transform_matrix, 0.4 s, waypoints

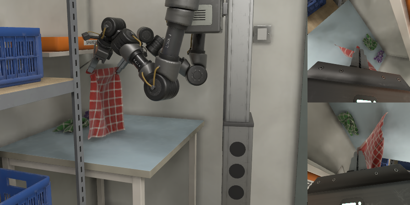R 437 -128 1084, 60 18 -78, -79 29 -54, 2. L 480 107 1109, 57 -21 -80, 29 -86 43, 2. Base. Camera -79 1489 1236, 21 -96 -18, -98 -21 -1
right matrix: -0.132 -0.791 0.597 0.437 -0.939 0.294 0.181 -0.128 -0.319 -0.536 -0.781 1.084; gripper: 0.002
left matrix: 0.770 0.289 0.569 0.480 0.474 -0.856 -0.206 0.107 0.428 0.429 -0.796 1.109; gripper: 0.002
base: 0.000 0.000 0.000

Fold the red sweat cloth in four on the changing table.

right matrix: -0.120 -0.800 0.588 0.432 -0.950 0.264 0.167 -0.138 -0.289 -0.538 -0.792 1.096; gripper: 0.003
left matrix: 0.814 0.206 0.543 0.478 0.359 -0.913 -0.192 0.113 0.456 0.351 -0.818 1.098; gripper: 0.003
